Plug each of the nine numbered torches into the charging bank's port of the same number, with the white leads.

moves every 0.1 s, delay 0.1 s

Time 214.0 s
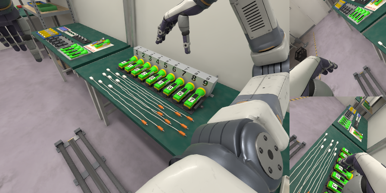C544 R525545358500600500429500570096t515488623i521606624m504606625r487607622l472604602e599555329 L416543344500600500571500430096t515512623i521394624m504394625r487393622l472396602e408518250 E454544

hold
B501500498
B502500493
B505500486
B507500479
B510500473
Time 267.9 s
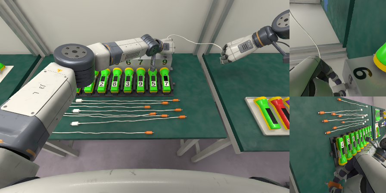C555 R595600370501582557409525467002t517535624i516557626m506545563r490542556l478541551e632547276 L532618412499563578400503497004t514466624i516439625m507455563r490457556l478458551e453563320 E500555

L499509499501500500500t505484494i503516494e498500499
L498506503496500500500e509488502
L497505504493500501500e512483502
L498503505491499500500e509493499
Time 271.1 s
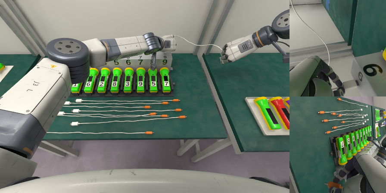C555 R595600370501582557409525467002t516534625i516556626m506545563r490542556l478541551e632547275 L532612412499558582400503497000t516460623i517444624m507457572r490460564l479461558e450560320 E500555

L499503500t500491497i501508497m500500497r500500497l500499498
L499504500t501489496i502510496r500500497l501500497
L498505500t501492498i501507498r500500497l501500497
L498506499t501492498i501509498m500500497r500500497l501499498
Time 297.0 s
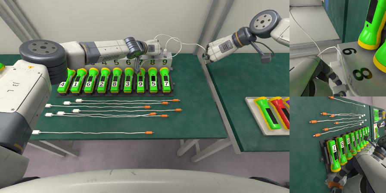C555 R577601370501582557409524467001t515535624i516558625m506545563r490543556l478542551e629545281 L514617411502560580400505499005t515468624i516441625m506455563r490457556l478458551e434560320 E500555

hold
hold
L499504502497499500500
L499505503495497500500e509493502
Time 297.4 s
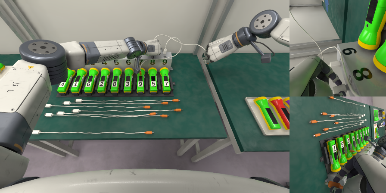C555 R577601370501582557409524467001t515535624i516558625m506545563r490543556l478542551e629545281 L514617411502560580400505499005t515468624i516441625m506455563r490457556l478458551e434560320 E500555

L498505504492496500500e508498501
L497506504491496499500t504483495e505505500
Rt502509498i501492498 L496507503496497500500e502504500
L498509499503499500500e497504499
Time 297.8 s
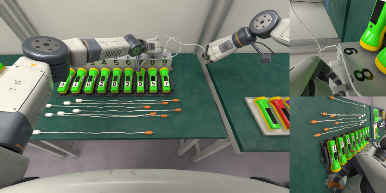C555 R577601370501582557409524467001t515535624i516558625m506545563r490543556l478542551e628545281 L514618412500566575400506495004t514467624i516441625m506455563r490457556l478458551e436558321 E500555

L500511495507501501500e491516497
L499510496508501501500e488526495
L498508499503500500500
L498506503498499500500t507484494
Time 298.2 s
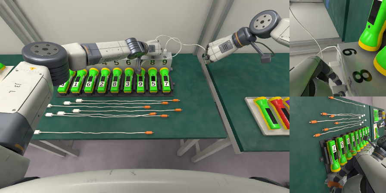C555 R577601370501582557409524467001t515536624i516558626m507545563r490543556l478542551e629545281 L514618411500560580400506496004t513467624i516441625m506455563r490457556l478458551e434563320 E500555

L500507502493500500500
L500507501492500501500e521465506
L497504505493498501500e518475503
L496503507492498500500e504507500
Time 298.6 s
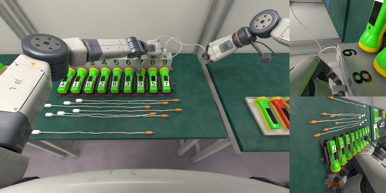C555 R577601370501582557409524467001t515536624i516558626m507545563r490543556l478542551e629545281 L515618411501564577400506496004t513467623i516441625m506455563r490457556l478458551e437555321 E500555

L496503506490499500500e497525498
Le496522498
L497505501500501500500
L497506501506499501500
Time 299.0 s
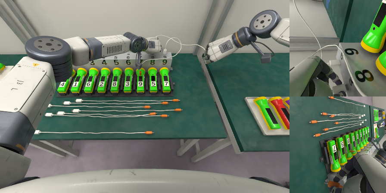C555 R577601370501582557409524467001t515536624i516558626m506545563r490543556l478542551e629545281 L514618412500571570400506494004t515467623i516441625m506455563r490457556l478458551e438559321 E500555

L498507499508500501500e500489502
L501509496508501501500e493511499
L500509496508501500500e481538493
Rt500508498 L498508498509499500500
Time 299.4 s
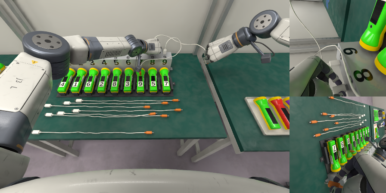C555 R577601370501582557409524467001t515536624i516558626m507545563r490543556l478542551e628545281 L514618411500564577400506495005t514468623i516441625m506455563r490457556l478458551e437557321 E500555

L496506501
L497505502500499501500
hold
hold
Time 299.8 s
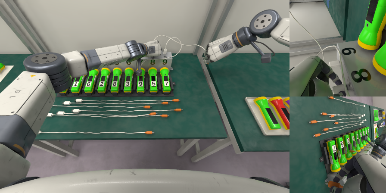C555 R577600370501582557409524467001t515536625i516558626m507545563r490543556l478542551e629545281 L514618411500558582400507495004t515467623i516441625m506455563r490457556l478458551e432568319 E500555

hold
hold
hold
hold
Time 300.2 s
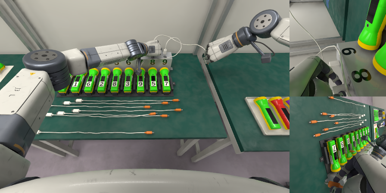C555 R577601370501582557409524467001t515536625i516558626m507545563r490543556l478542551e629545281 L514618411500559581400506495004t515467623i516441625m506455563r490457556l478458551e433566319 E500555

hold
L498503501
L499501501t504488497i502513496
L500500501t501496499i500504499
L500499500t500501500i500499500
